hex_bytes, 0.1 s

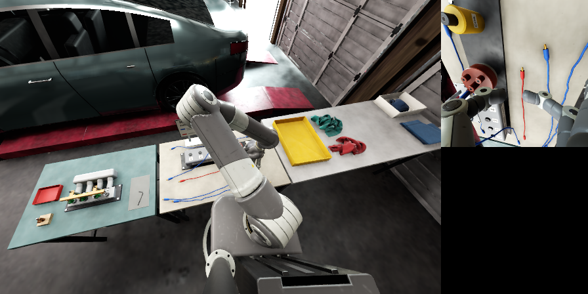R 169 828 452, -21 96 17, 14 20 -97, 26, tips 0 -26 158, 30 125 157, 0 24 160, -30 125 157. Base. Camera 1686, 0 84 54, 100 0 0

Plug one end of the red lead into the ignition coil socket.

7C181F84F7678B3760D43800800800800800800800800800800800800800800800
